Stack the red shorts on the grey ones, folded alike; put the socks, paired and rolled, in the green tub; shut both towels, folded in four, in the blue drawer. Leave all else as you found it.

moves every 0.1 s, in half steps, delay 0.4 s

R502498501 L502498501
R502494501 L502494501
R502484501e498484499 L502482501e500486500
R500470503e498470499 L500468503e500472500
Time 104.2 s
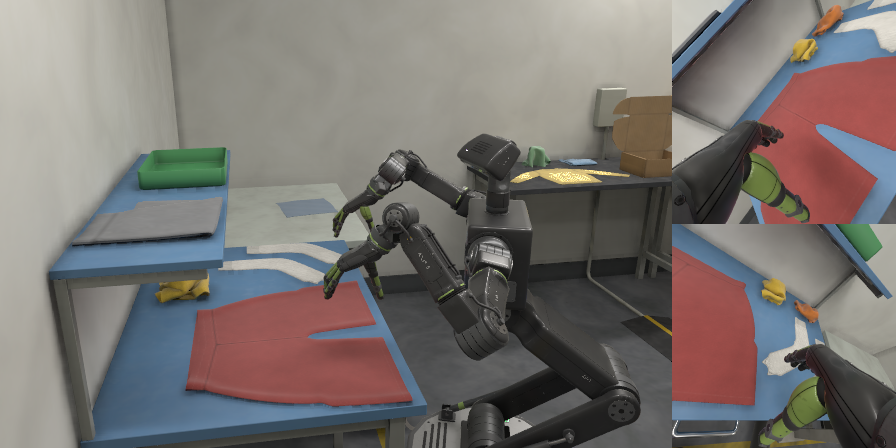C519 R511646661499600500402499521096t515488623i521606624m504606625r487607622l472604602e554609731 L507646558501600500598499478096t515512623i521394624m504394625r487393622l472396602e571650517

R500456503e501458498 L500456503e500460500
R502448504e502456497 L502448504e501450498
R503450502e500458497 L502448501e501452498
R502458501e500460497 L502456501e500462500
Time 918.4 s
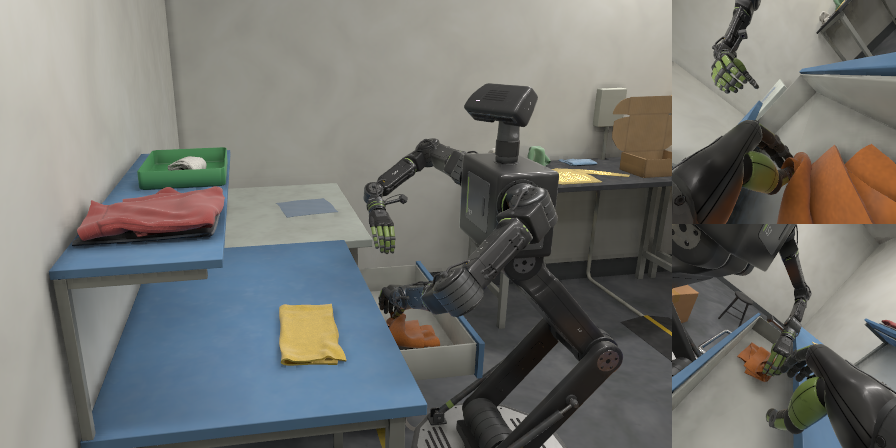C519 R538672700505594466514466407056t515511624i521583625m504583625r487583621l472586609e584609781 L542708654484591539506540409004t515463624i521443626m504444626r487451622l472448609e565641547

hold
hold
L494496501499496504500
L487496501497494508500
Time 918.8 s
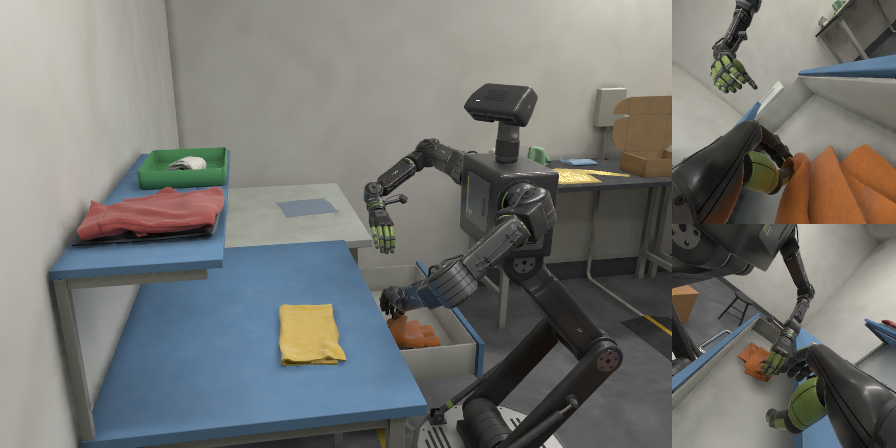C519 R538672700505594466514466407056t515511624i521583625m504583625r487583621l472586609e584609781 L543709654486591539505541409004t515463624i521443626m504444626r487451622l472448609e562637549

L484496498494494508500
L482496497494492508500
L484500498495492506500
L484500498495494506500
L483502500494494508500
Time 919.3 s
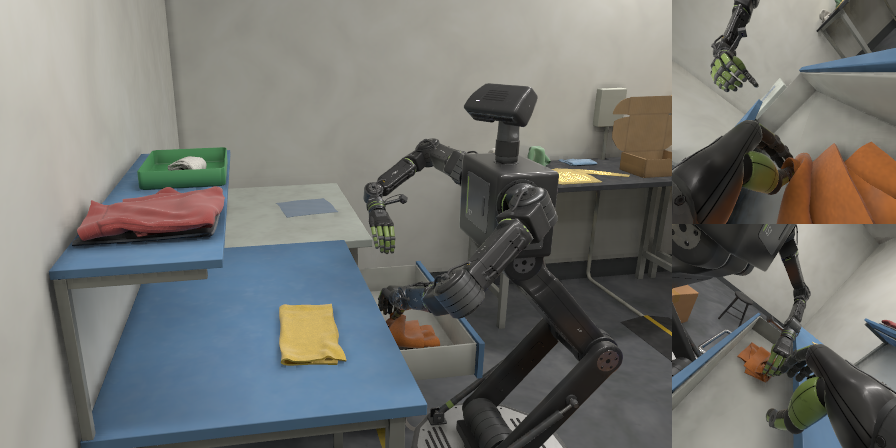C519 R538672700505594466514466407056t515511624i521583625m504583625r487583621l472586609e584609781 L541709654482591537507539408004t515463624i521443626m504444626r487451622l472448609e566642547

L486504499495494506500
L491502499
hold
L501498498500500503500
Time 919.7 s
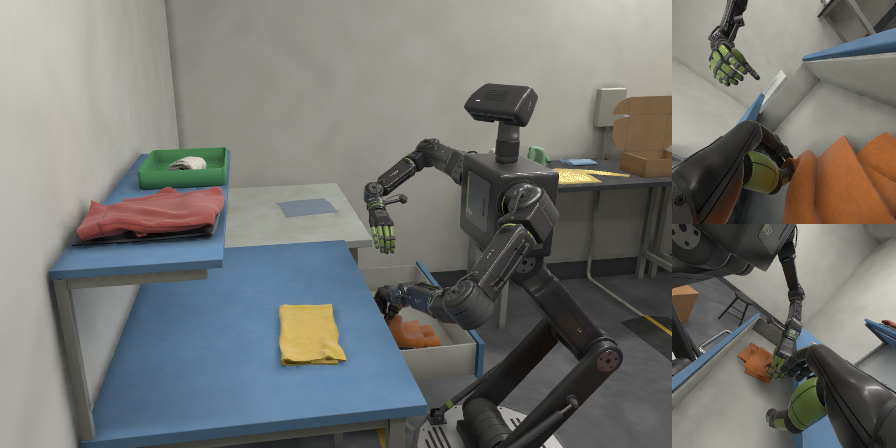C519 R538672700505594466514466407056t515511624i521583625m504583625r487583621l472586609e584609781 L536709654475591532509535407004t515463624i521443626m504444626r487451622l472448609e571649547

hold
hold
L502498501
L500496503t500499500i500501500m500499500r500497500l500497500
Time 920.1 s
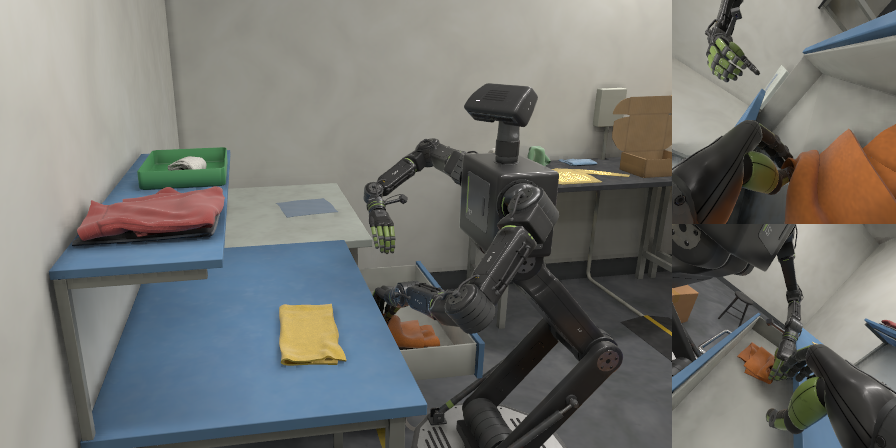C519 R538672700505594466514466407056t515511624i521583625m504583625r487583621l472586609e584609781 L534709654473591530511534407004t515463624i521443626m504444626r487451622l472448609e573652548

L500496503t500502500i500497500m500496500r500492500l500493500
L500496503t500504500i500495500m500494500r500489500l499490500
L502496504t500507500i500493499m500493500r501492499l500489500
L501496506t501505500i500495500m500496500r500492500l500493500
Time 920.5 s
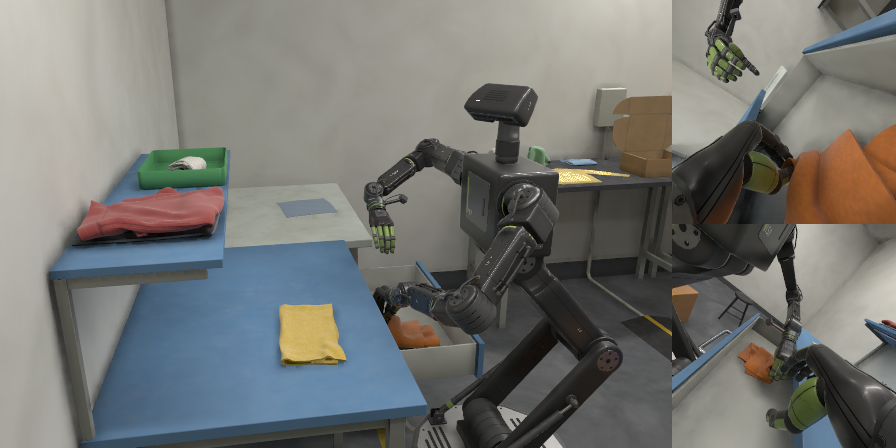C519 R538672700505594466514466407056t515511624i521583625m504583625r487583621l472586609e584609781 L534709654472591530510534407004t515463624i521443626m504444626r487451622l472448609e573652548

L501496508t500505500i500495500m500495500r500492500l501493500
L500494507t500503500l501495500
L500488507
L500480510t500502500i500498500m500498500r500498500l500498500
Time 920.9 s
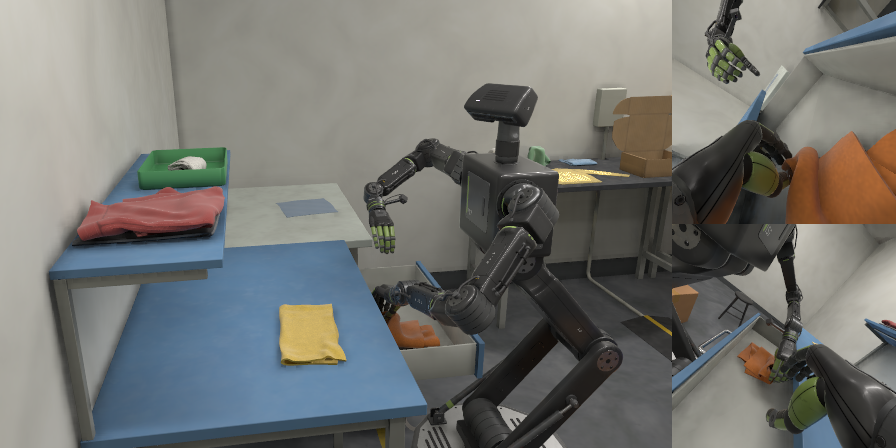C519 R538672700505594466514466407056t515511624i521583625m504583625r487583621l472586609e584609781 L534709655472591530510534407013t515467624i521439626m504439626r488441621l472439609e573653549

L500478510i500499500
L501478508498500499500t500502500i500499500r500499500l500499500
L503474510492500497500t500501500
L507470510486500495500t500501500i500499500m500499500r500499500l500499500
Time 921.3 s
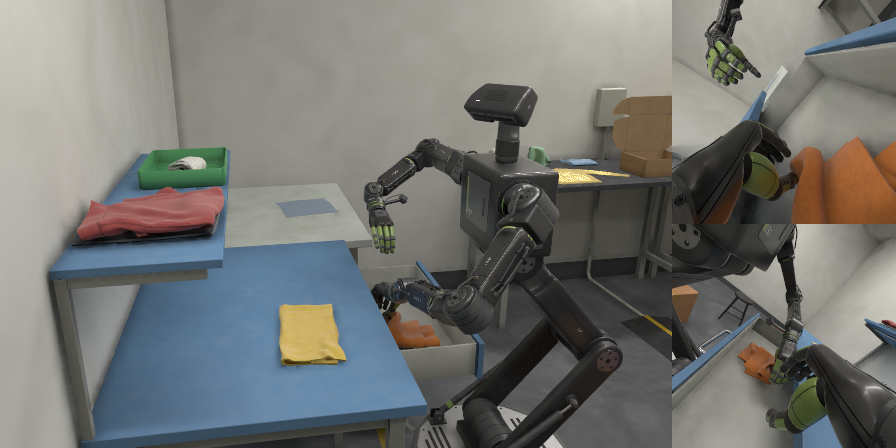C519 R538672700505594466514466407056t515511624i521583625m504583625r487583621l472586609e584609781 L534707657472591530510534407023t515472624i521434626m504434626r488434621l473431609e572654550

L509470509484502496500
L510470507483502493500t500502500i500498500m500498500r500498500l500498500
L518468503484502491500r500498500l500498500
L524466495485502489500t500503500i500497500m500497500r500497500l500497500
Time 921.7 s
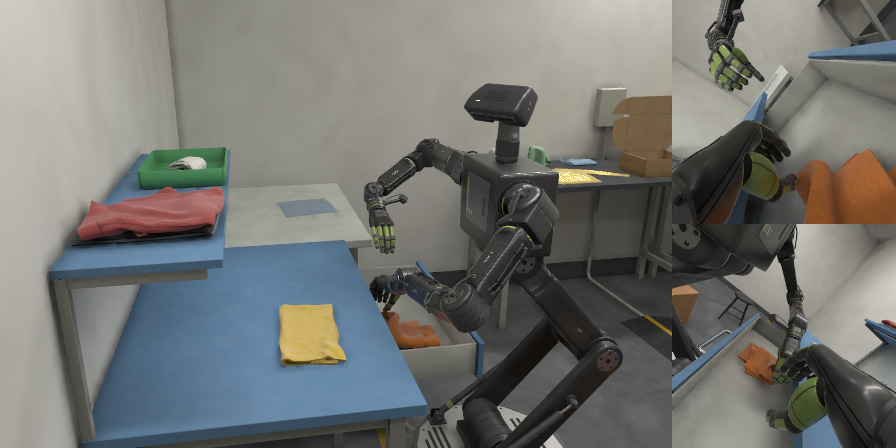C519 R538672700505594466514466407056t515511624i521583625m504583625r487583621l472586609e584609781 L534702659474593527511530405025t515473624i521433626m504433626r487432621l473431609e570653552

L526464492485502489500
L526468492485502489500l500498500
L518480496490500493500
hold
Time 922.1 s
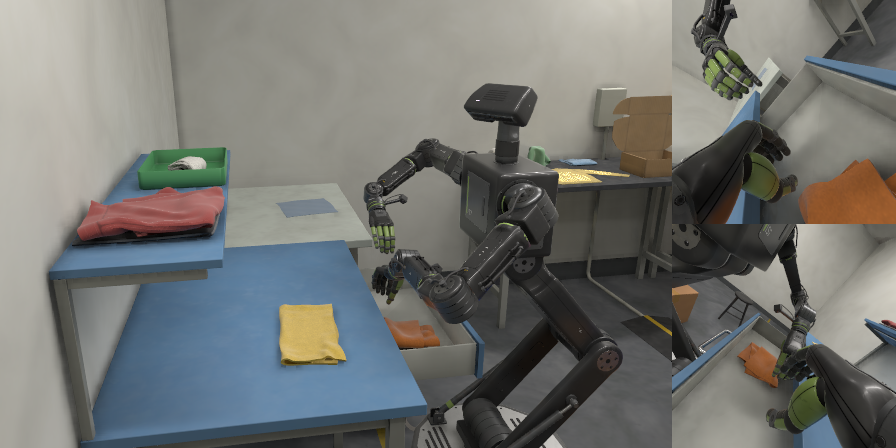C519 R538673700505594466514466407056t515511624i521583625m504583625r487583621l472586609e584609781 L536697660479596516511519402028t515475624i521431626m504431626r487431621l473429609e565649555

hold
hold
L497506500490498500500t500501500
L495512504478496496500i500499500m500499500r500499500l500499500
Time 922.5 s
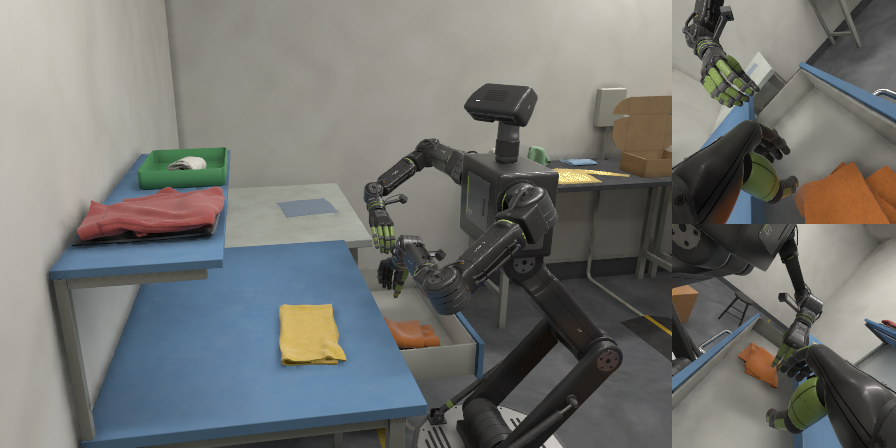C519 R538672700505594466514466407056t515511624i521583625m504583625r487583621l472586609e584609781 L541691659486599507511509401032t515477624i521429626m504429626r487429622l473427609e561644556

L495516506474496496500
L495516504472496497500t501501500r500499500
L496518502474494498500
L496518502475494497500t500502500i500499500m500499500r500499500l500499500
L496520502474496496500t500501500
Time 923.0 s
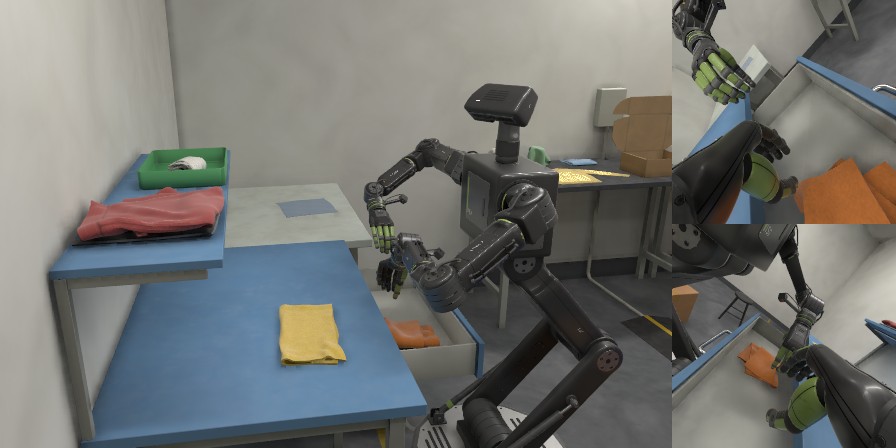C519 R538672699505594466514466407056t515511624i521583625m504583625r487583621l472586609e584609781 L541693659487599499513500401033t514477624i521429626m504429626r487429622l473426609e558644560

L498520503474496496500t500501500r500499500
L498520503475494497500
L499522502475496497500t500501500i500499500m500499500r500499500l500499500
L499524502475496497500
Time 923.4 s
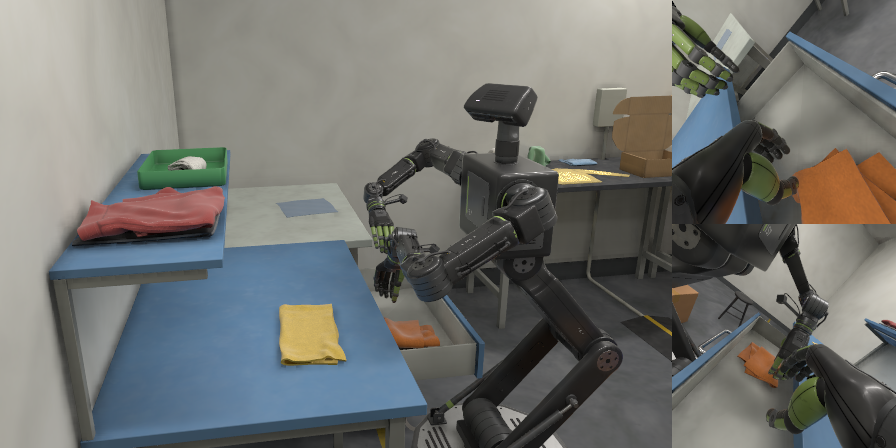C519 R538673700505594466514466407056t515511624i521583625m504583625r487583621l472586609e584609781 L539697659489597479516480403035t515478624i521428626m504428626r487427622l472426609e552642570

L499524502474496496500t500501500
L499526502472496497500
L497526500474496498500t500501500l500499500e503518554
L500528500475496497500e513532551
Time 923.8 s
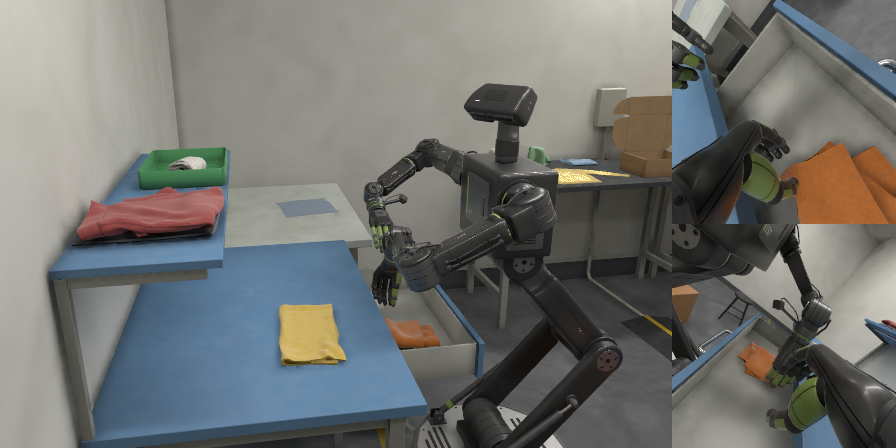C519 R538673700505594466514466407056t515511624i521583625m504583625r487583621l472586609e584609781 L538702659494591459519461410037t515479624i521427626m504427626r487427622l472425609e549641581

L501528498476498495500e517532549
L502518494485498497500e513524529
L503508490e509520504
L504504488e509518491
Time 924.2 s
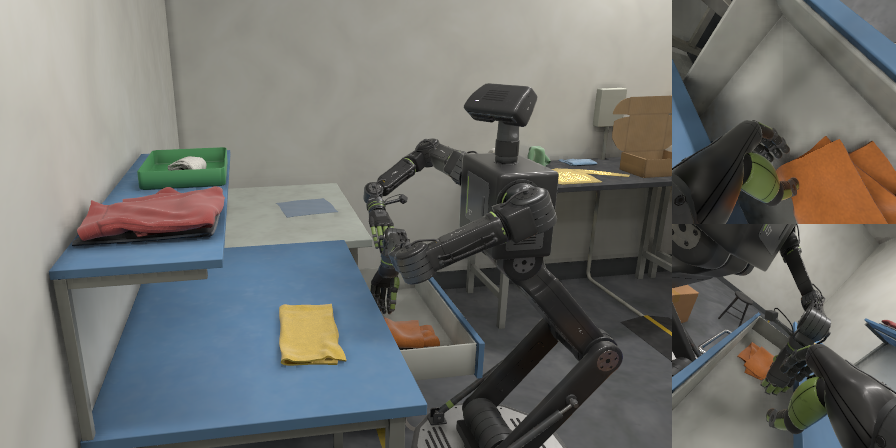C519 R538673700505594466514466407056t515511624i521583625m504583625r487583621l472586609e584609781 L538708659497581441520443420038t515480624i521427626m504426626r487426622l472424609e548642593

L504502488e509516491
L504500488e509514491
L503498485e508512489
L504498484e507508487
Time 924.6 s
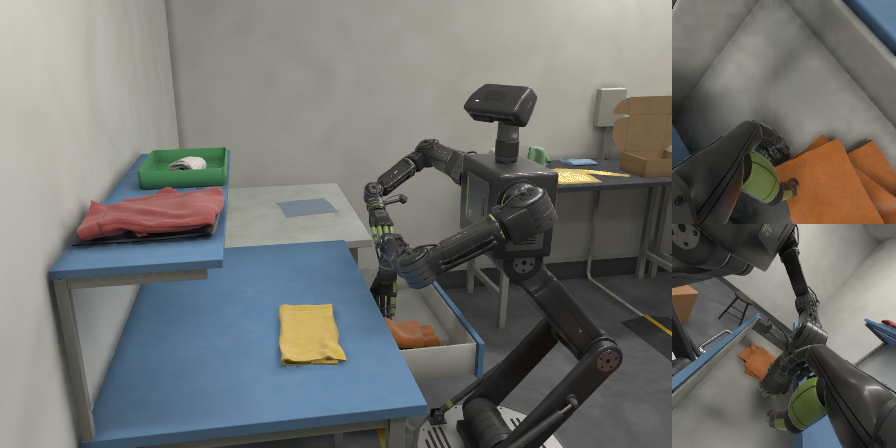C519 R538673700505594466514466407056t515511624i521583625m504583625r487583621l472586609e584609781 L538712657501573432520433428039t515480624i521427626m504426626r487426622l472423609e551648598

L504498484
L504498484
L503498485
L504498491499500502500
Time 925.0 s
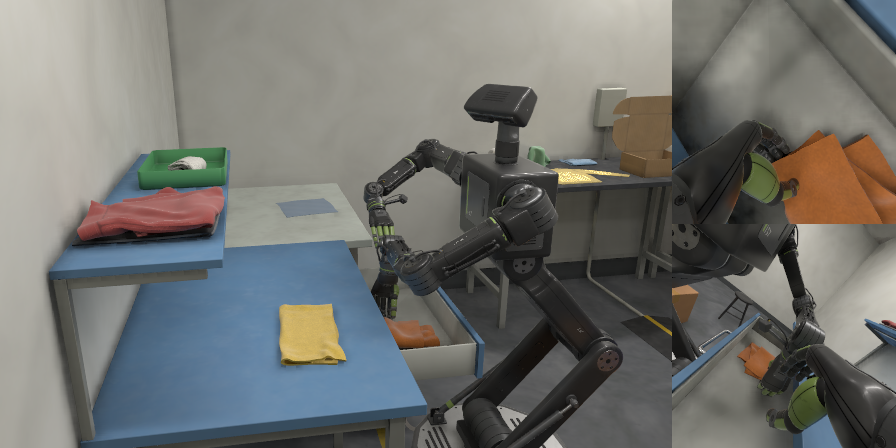C519 R538672700505594466514466407056t515511624i521583625m504583625r487583621l472586609e584609781 L538712655500574433520434428039t515480624i521427626m504426626r487426622l472423609e553651596

hold
L501498498
hold
Lt500503500i500496499m500497499r500496500l500497500
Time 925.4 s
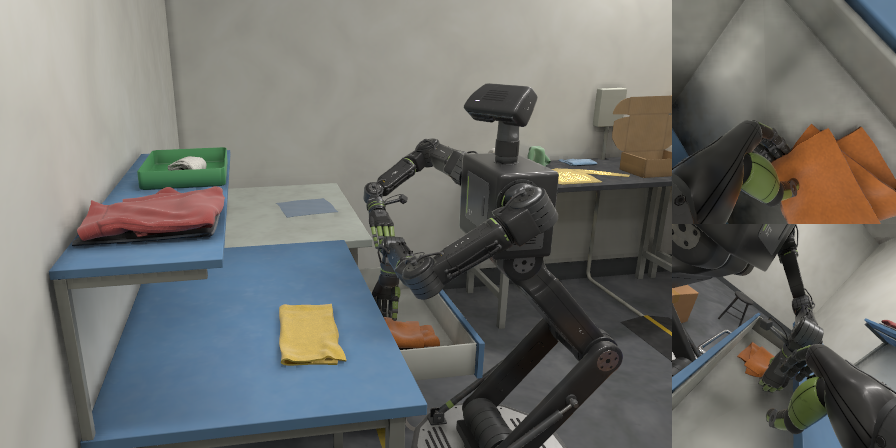C519 R538672700505594466514466407056t515511624i521583625m504583625r487583621l472586609e584609781 L539712652500574433520434428039t515480624i521427626m504426626r487426622l472423609e553652592

L502496494507502500500
L503496490515502503500t500505500i500495500m500495500r500495500l500495500
L504496488518502503500t500504500i500496500m500496500r500496500
L504496488518502503500
L503498490519504501500
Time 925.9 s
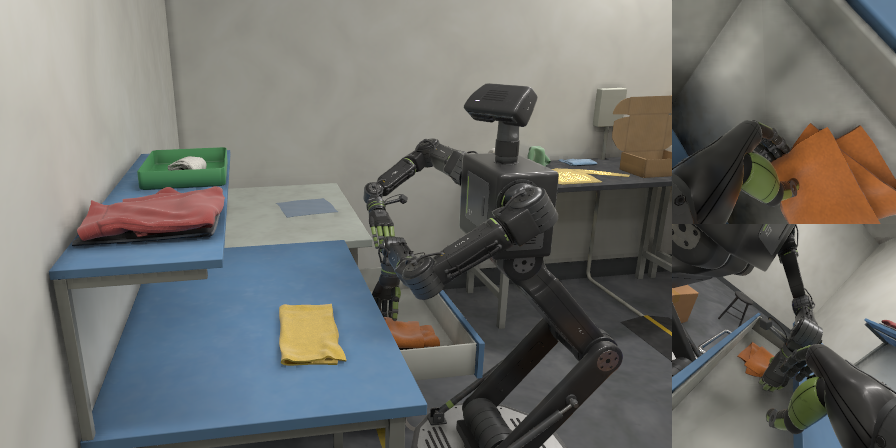C519 R538673700505594466514466407056t515511624i521583625m504583625r487583621l472586609e584609781 L539712651500573432520434428040t515481624i521426626m504426626r487425622l472423609e553652592

L501500491520504502500
L503500492522502504500
L501502491523502502500
L501502491523502502500
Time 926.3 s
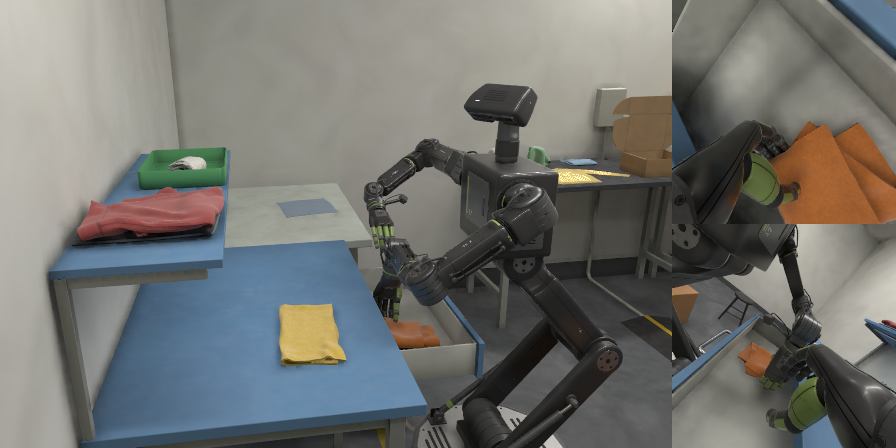C519 R538672700505594466514466407056t515511624i521583625m504583625r487583621l472586609e584609781 L539712650497581442520443420050t515485624i521420625m504421625r487420622l472418609e555653584

L501502491523502502500
L503504490523504502500
L501504491520504502500
L502500494513502502500
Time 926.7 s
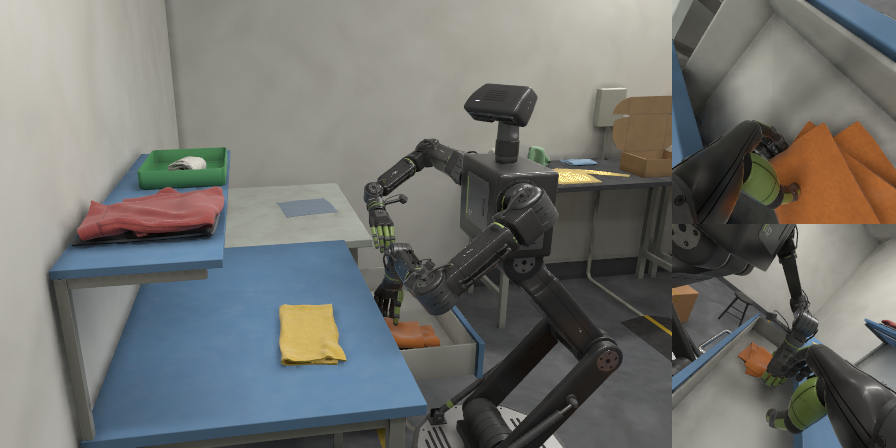C519 R538672700505594466514466407056t515511624i521583625m504583625r487583621l472586609e584609781 L539713649495590456519457412051t515486624i521420625m504420625r487419622l472418609e558655574

hold
hold
hold
hold
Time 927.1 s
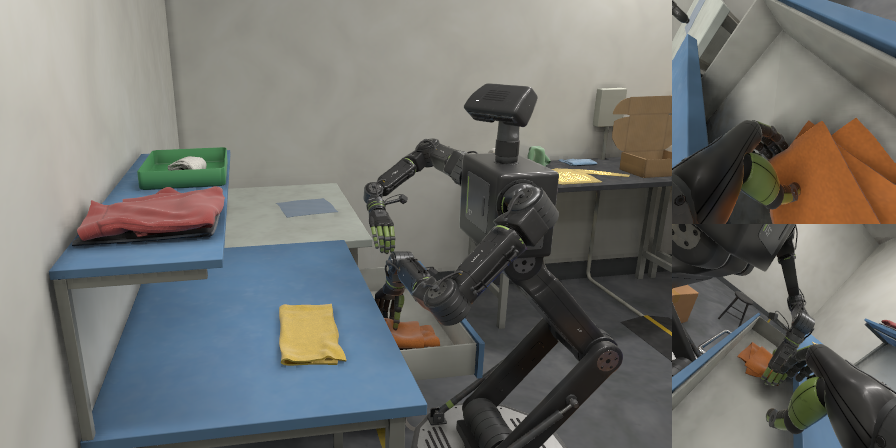C519 R538672700505594466514466407056t515511624i521583625m504583625r487583621l472586609e584609781 L539714648492596472517473405051t515486624i521420625m504420625r487419622l472418609e564656565

L503500500
hold
L503500500
hold
hold
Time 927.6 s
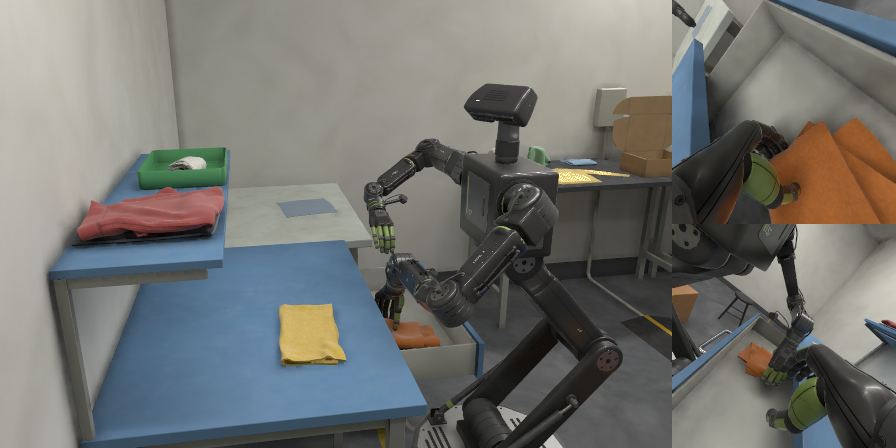C519 R538673700505594466514466407056t515511624i521583625m504583625r487583621l472586609e584609781 L539714647492596474517475405051t515486624i521420625m504420625r487419622l472418609e565657564

hold
L502498497502500501500t501495500i500502500r500506500l500505500
L502496497504500501500t501489499i500505500m500502500
L501496496504500501500t501483498i499508500m500504500
L502496494504500501500t501484497i499508499m500505499r500503500l500503500
L504496495504500501500t501488498i500508499m500506499r500504500l500504500
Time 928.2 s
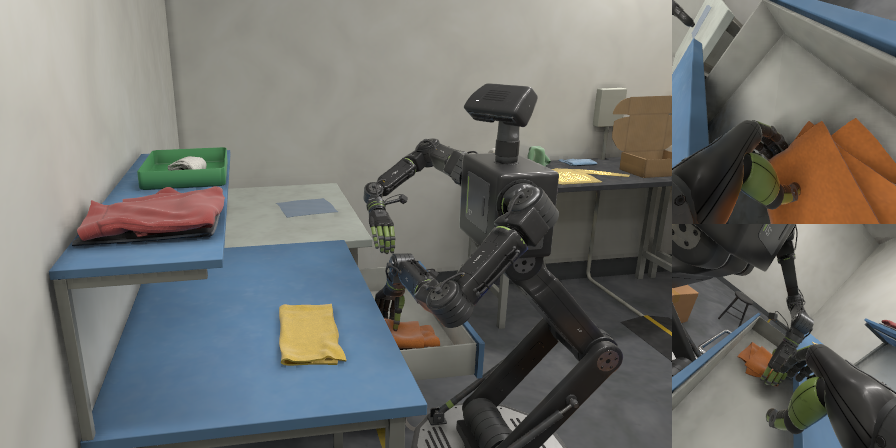C519 R538672700505594466514466407056t515511624i521583625m504583625r487583621l472586609e584609781 L539714648492596474517475405051t515486624i521420625m504420625r487419622l472418609e565657564

L502496497504500501500t500492498i500507499m500506499r500505500l500505500
L501496496504502501500t500494499m500505500r500505500l500505500
L501494496507502500500t500495499i500505500m500505500r500505500l500505500
L501494496509500501500t500495499m500504500r500504500l500504500
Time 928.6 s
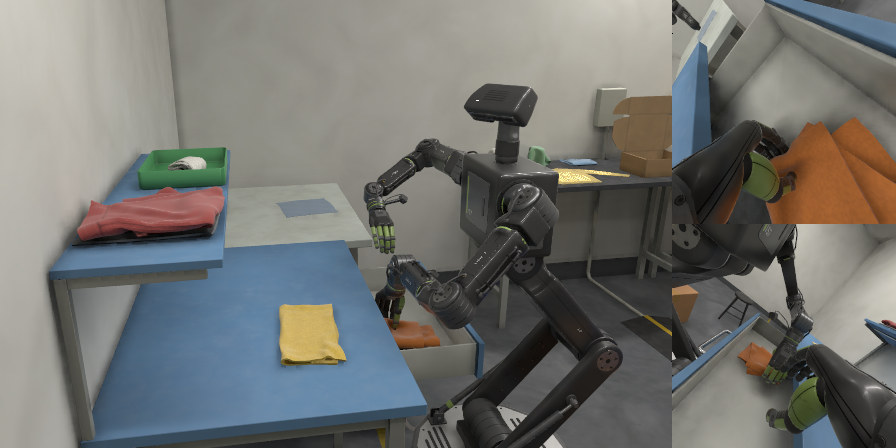C519 R538672700505594466514466407056t515511624i521583625m504583625r487583621l472586609e584609781 L539714647492597477517479404028t516469622i520428625m504424625r487425622l472424609e566657562

L501494496509500501500t500495499i500505499m500504500r500504500l500503500
L501496496508502503500t500494499i500505499m500504500r500504500l500503500
L501496496508502503500i500505499l500503500
L502496497509500501500i500505499m500503499r500503500l500503500
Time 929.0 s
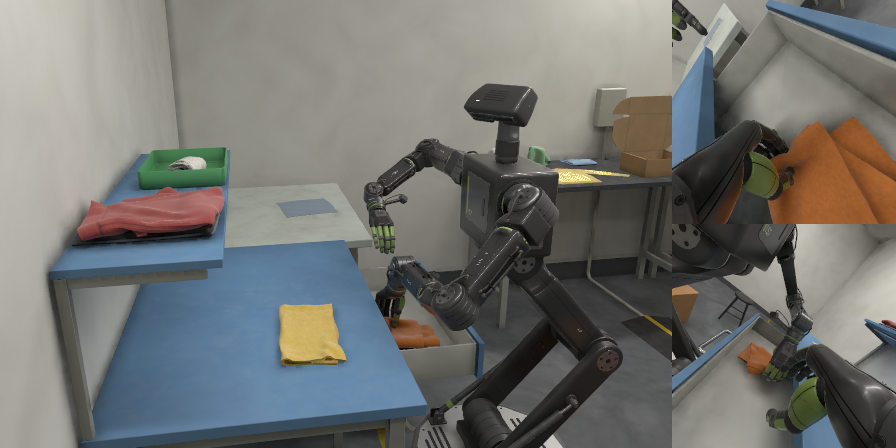C519 R538672700505594466514466407056t515511624i521583625m504583625r487583621l472586609e584609781 L539713647491598481516483403017t516464622i521433624m504431624r487431622l472430609e567657560

L504496495507500500500t500494498i500506499m500503499r500503500l500503500
L502496497
hold
Lt499495499m500502500r500501500l500501500
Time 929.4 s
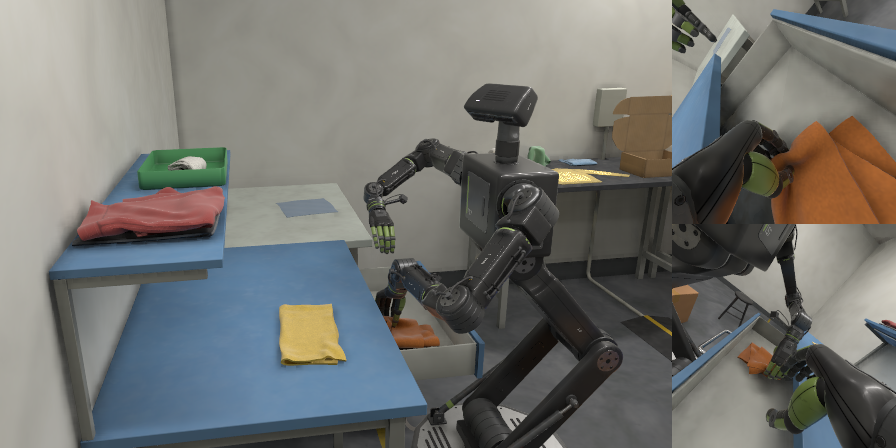C519 R538672700505594466514466407056t515511624i521583625m504583625r487583621l472586609e584609781 L539713646489599487516489402012t517462622i521436624m504434624r487436622l472434610e569657557

Lr500501500
Lt500494498i500505499m500502500
Lt500493498i500506499m500503500r500502500l500502500
L501496498t500492498
Li500507498
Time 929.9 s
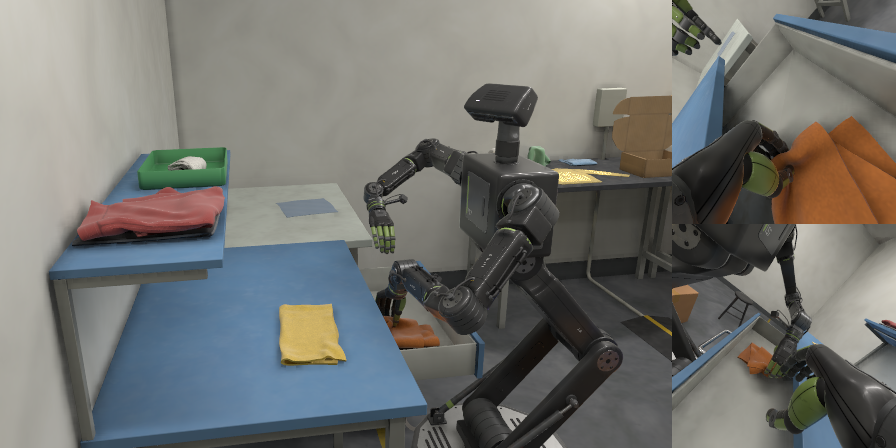C519 R538672700505594466514466407056t515511624i521583625m504583625r487583621l472586609e584609781 L539712646489599490516491402010t517461622i521437625m504436624r487438622l472437609e570657556

Lm500503499r500502500l501501500
Lt500491497i499508498m500504499l501502500
Lr500502500
hold
Li500508498
Lt500490497r500501500
Ll500501500
Lm500504499r500501500
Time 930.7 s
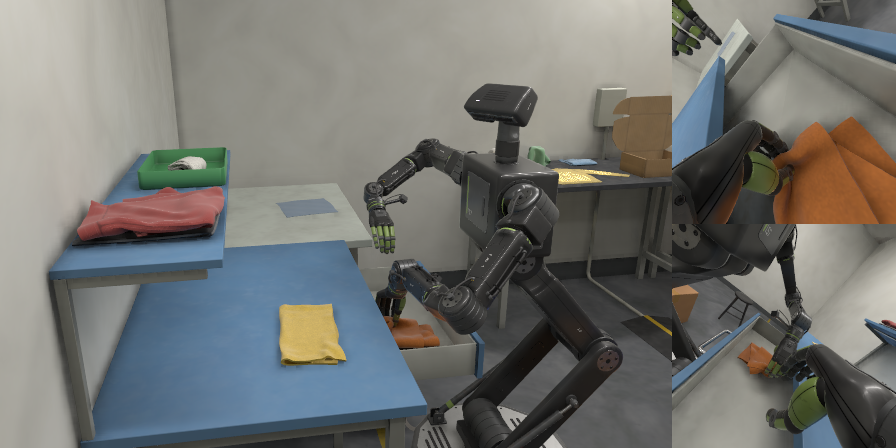C519 R538672700505594466514466407056t515511624i521583625m504583625r487583621l472586609e584609781 L539712646489599490516491402008t517461623i520438625m504438625r487441622l473440609e570657556

Li500509497r500502499
Lt500490496
L501494498l500501500
L504484495497502498500
L504476491492502497500
L504472491491502499500
L504472491490504497500
L508472489489504495500
L509472487489504495500
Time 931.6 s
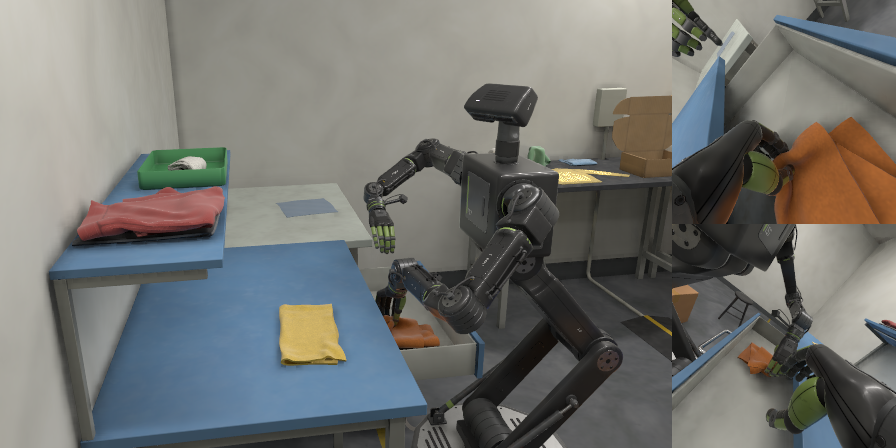C519 R538672700505594466514466407056t515511624i521583625m504583625r487583621l472586609e584609781 L539711645490599489515490402007t517461623i521438625m504439625r487443621l473442609e570656556

L511472488488504496500t499489496
L515474489488504496500
L518476488488504496500
L521480488488506496500
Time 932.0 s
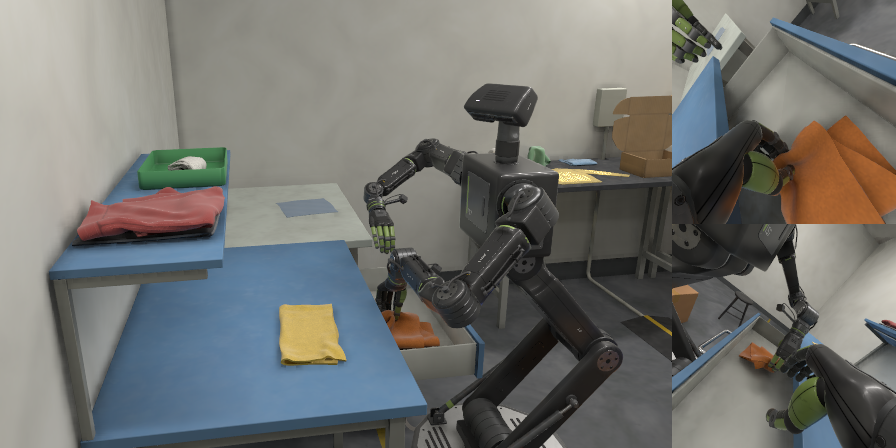C519 R538672700505594466514466407056t515511624i521583625m504583625r487583621l472586609e584609781 L540706644491598482513483402007t517461623i521438625m504439625r487444621l473442609e566652556

L523486489491506496500
L523492489492506494500
L525494489492508494500
L527496490494508495500
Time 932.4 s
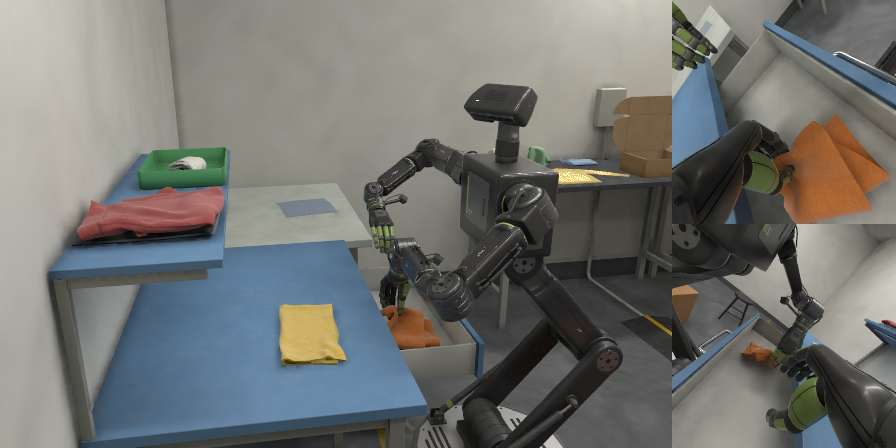C519 R538672700505594466514466407056t515511624i521583625m504583625r487583621l472586609e584609781 L543700640494596473509473404007t517461623i521439625m504440625r487444621l473442609e563648557

L519498494
L508498496498502499500
hold
hold
